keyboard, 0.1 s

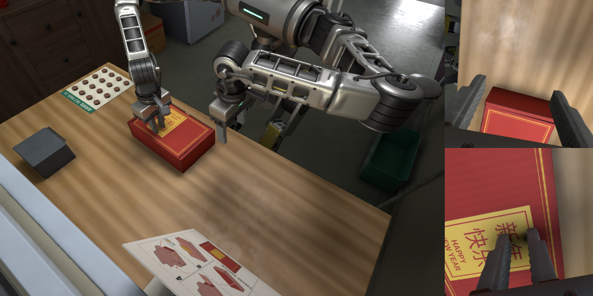R -201 611 554, 0 100 0, -61 0 -79, 19. L 30 496 445, 4 100 5, -61 7 -79, 70. Base. Camera 699, 1 79 61, 100 -1 0

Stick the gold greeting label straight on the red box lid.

R> d3 r5 w6 x1
